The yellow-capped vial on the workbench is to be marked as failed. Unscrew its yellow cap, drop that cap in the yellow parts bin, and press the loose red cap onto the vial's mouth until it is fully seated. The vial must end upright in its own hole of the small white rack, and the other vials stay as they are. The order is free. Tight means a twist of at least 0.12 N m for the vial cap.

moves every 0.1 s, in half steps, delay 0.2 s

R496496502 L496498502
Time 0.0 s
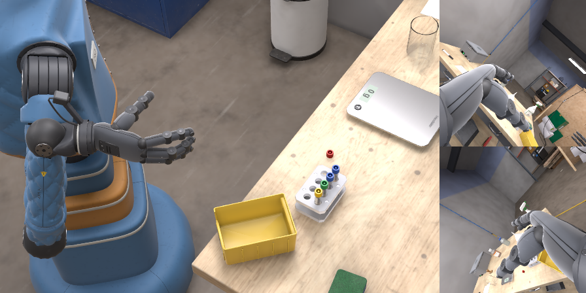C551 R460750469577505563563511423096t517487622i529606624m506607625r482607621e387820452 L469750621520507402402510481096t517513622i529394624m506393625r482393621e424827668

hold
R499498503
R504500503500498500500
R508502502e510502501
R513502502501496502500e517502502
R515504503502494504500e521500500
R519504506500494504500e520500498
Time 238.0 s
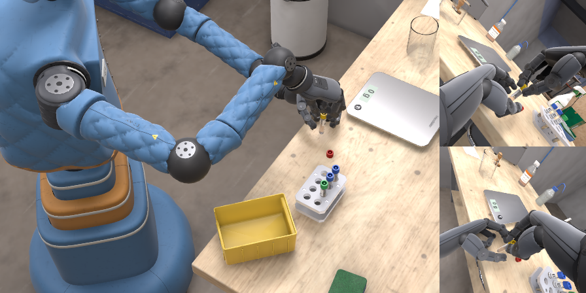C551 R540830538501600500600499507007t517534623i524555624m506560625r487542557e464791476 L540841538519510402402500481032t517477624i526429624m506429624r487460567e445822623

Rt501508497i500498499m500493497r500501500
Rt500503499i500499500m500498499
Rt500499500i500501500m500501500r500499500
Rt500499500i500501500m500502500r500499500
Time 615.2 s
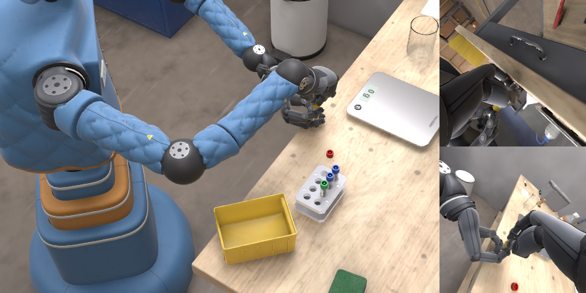C551 R536828545503600503564495576000t520544620i525558624m506546618r486543556e463790473 L540843546595503468531467589000t527450619i525440623m506467582r487452617e452811636

R493558490489490506500
Re502510504
hold
hold
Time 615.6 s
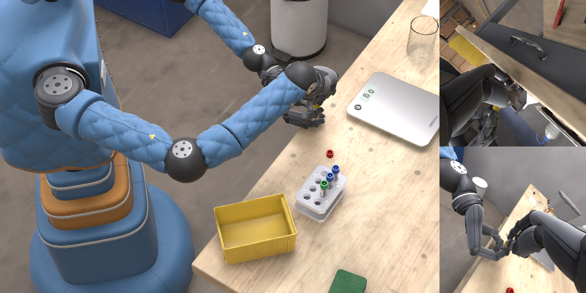C551 R536828545503600504553495585000t520544620i525558624m506546618r486543556e464791475 L540843546595503468531467589000t527450619i525439623m506467582r487452617e452811636

R494556489491484505500
R494554489491468505500
R494552489489460506500
R495550491489460506500
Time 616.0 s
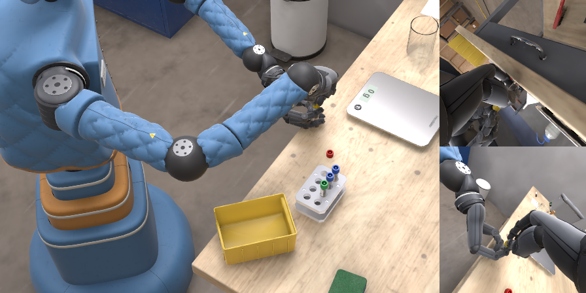C551 R536828544503600504543495590000t520544620i525559624m506546618r486543556e465791477 L540843546595503468531467589000t527450619i525440623m506467582r487452617e452811636

R495548491490460503500
R493546492492462502500
R494538494490476503500
R497530495
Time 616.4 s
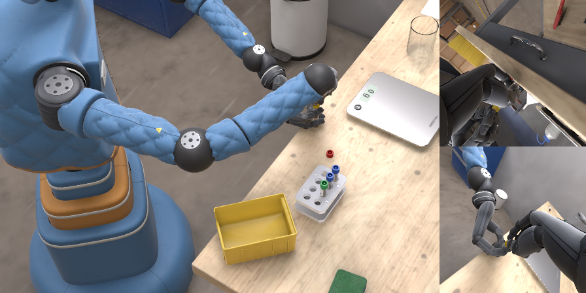C551 R536828544502600504516496599000t519544620i525558624m506546618r486543556e469792484 L540843546595503468531467589000t527450619i525440623m506467582r487452617e452811637

R498522496
R496516497
R497508499
R498502501m500499500
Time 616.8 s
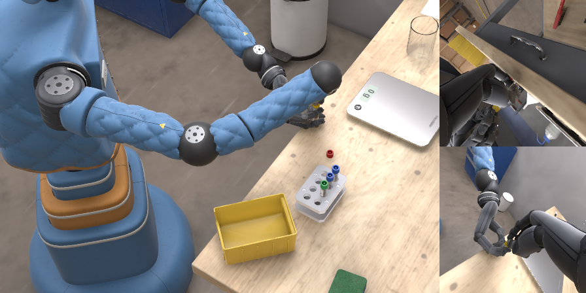C551 R537828544501600501512498599000t519544620i525558624m506546618r486543556e470791486 L540843546595503467532467589000t527450619i525440623m506467582r487452617e452811637

Ri499485494
Rt502519490
R496502500
hold
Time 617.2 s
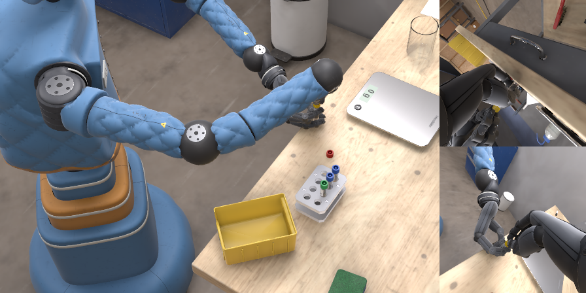C551 R537827544500600500512500599000t518545620i525558624m506546618r486543556e470791486 L540843546595503467532467589000t527450619i525440623m506467582r487452617e452810637

hold
R496500502t502516492i499487495m500502501r500500501
R496496502t500501498i500497498m500511504r500498504
R496494500t499484502i501509500m500519505r500499505
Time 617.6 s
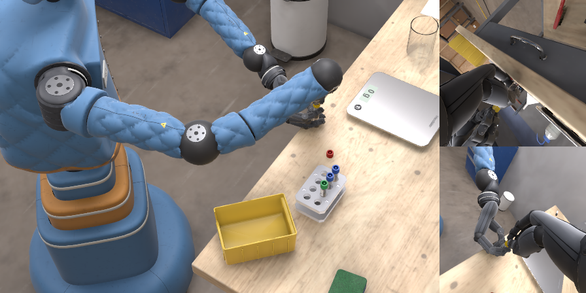C551 R537827544500600500512500599000t518545620i525558624m506546618r486543557e470790486 L540843546594503467532467589000t527450619i525439623m506467582r487452617e452810637

R496492500t498476504i501513501m500522505r500498507
R498492501i501512502m500515503r500499507
R497494504
Ri500502500
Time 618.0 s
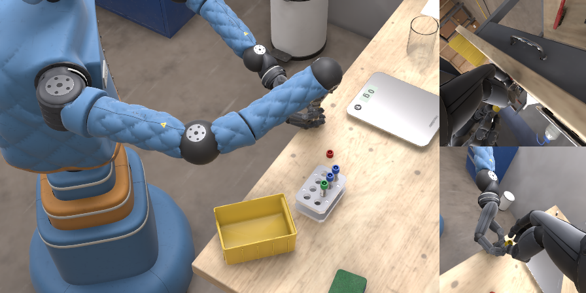C551 R537826544500600500512500599027t517526623i526569625m506568624r487540565e470790486 L540843546594503467532467589000t527450619i525440623m506467582r487452617e452810637

R496496505500506500500t500499500m500501500
R497496504500536500500e488494474
R497498504500566500500
R496498502502578499500
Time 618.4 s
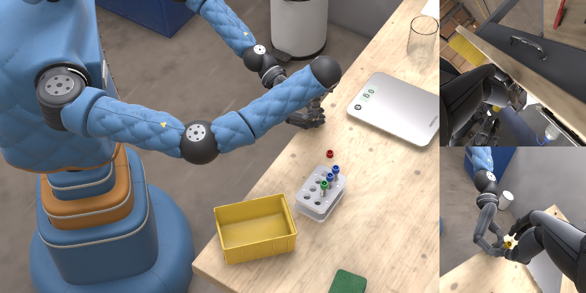C551 R537826545500600499518501598032t516522623i526571625m506571624r487541567e470790486 L540843546594503467532467589000t527450619i525440623m506467582r487452617e452810637

R495498503502578499500
R496498505502576499500e490478481
R496498505500576500500
R497496504500578500500e504498507
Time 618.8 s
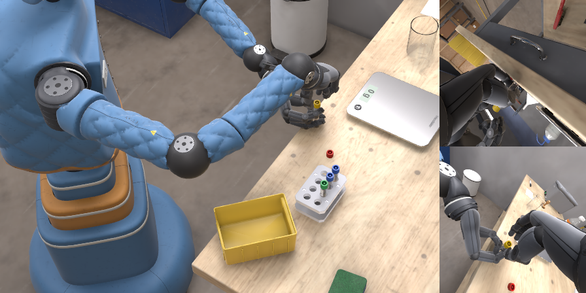C551 R537826545500600500568500573032t516522623i526571625m506571624r487541567e464787476 L540843546594503467532467589000t527450619i525440623m506467582r487452617e452810637

R497496504502582499500
R497498504502584499500
R499498503500584500500
R499498503500584500500
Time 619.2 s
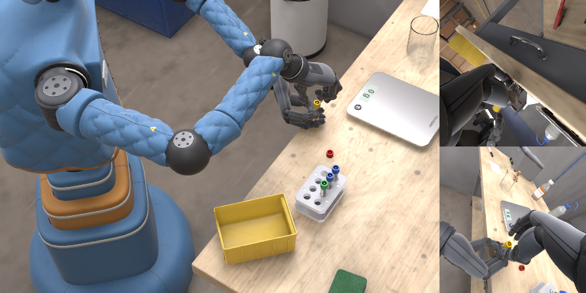C551 R537826545500600500598500522032t516522623i526571625m506571624r487541567e465785476 L540843546594503467532467589000t527450619i525440623m506467582r487452617e452810637

R499498503500586500500e530488568
R499498503498586501500e529480578
R497498504498584501500
R496500502500562500500
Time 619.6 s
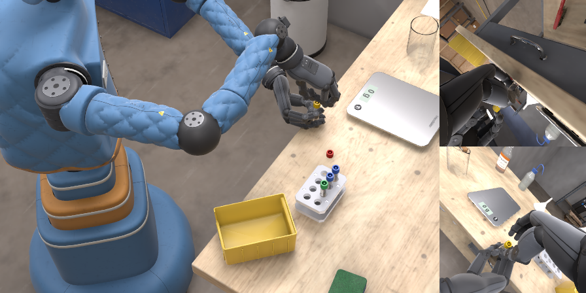C551 R537826546501600500588500452032t516522623i526571625m506571624r487541567e471781491 L540843546594503467532467589000t527450619i525440623m506467582r487452617e453810637

R496510502500528500500
R497510499
hold
R496498502
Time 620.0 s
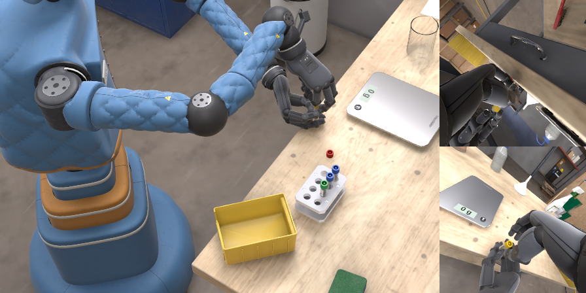C551 R537828546501600500571499430032t516522623i526571625m506571624r487541567e473782498 L540843546594503467532467589000t527450619i525440623m506467582r487452617e453810637

hold
hold
R498500501
R498504501
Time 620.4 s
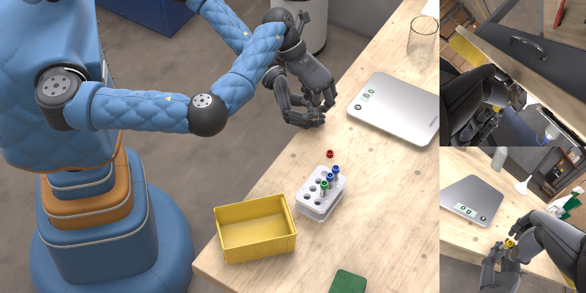C551 R537828546501600500571499430032t516522623i526571625m506571624r487541567e473782498 L540843546594503467532467589000t527450619i525440623m506467582r487452617e453810637

R498506501
R498504501
hold
hold
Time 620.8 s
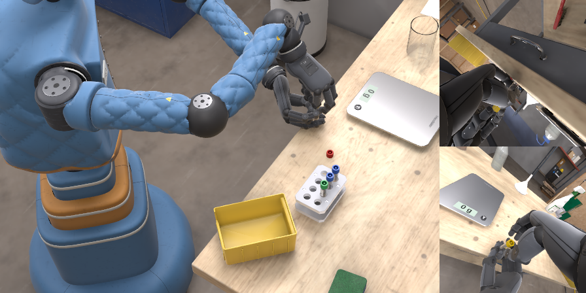C551 R537829546501600500571500430032t516522623i526571625m506571624r487541567e474783498 L540843546594503467532467589000t527450619i525440623m506467582r487452617e452810637

hold
Rt500505500i500495500m500495500
hold
Ri500495500m500495500
Rt500504500i500495500m500495500
Ri500495500m500495500
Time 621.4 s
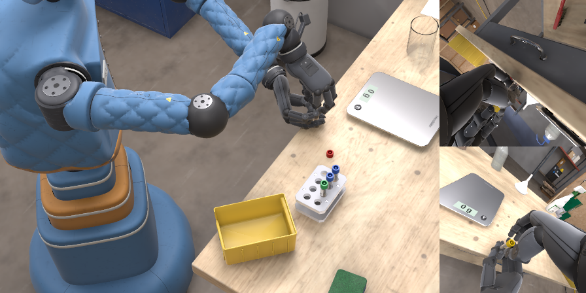C551 R537830546501600500571500430024t516526623i525567625m506567624r487541567e474783498 L540843546594503467532467589000t527450619i525440623m506467582r487452617e453810637

Rt500503500i500495500m500495500
Rt500504500i500495500m500495500
Rt500504500i500495500m500495500
Rt500504500i500500499m500495500
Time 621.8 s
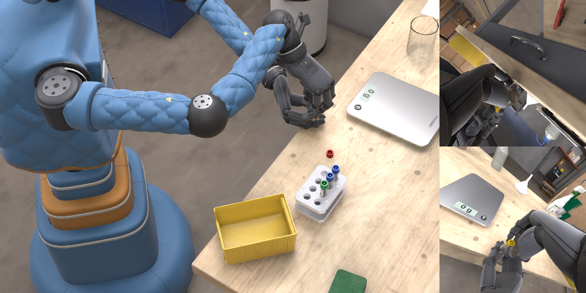C551 R537829546501600500571500430015t517530623i525561625m506561625r487541567e474783498 L540843546594503467532467589000t527450619i525440623m506467582r487452617e453810637

Rt500501499i500498499m500499499
Rt501511497i499493498m500495497r500500498
R496498502t502519493i499488496m500491495r500500497
Rt502517494i499490497m500492496r500500497
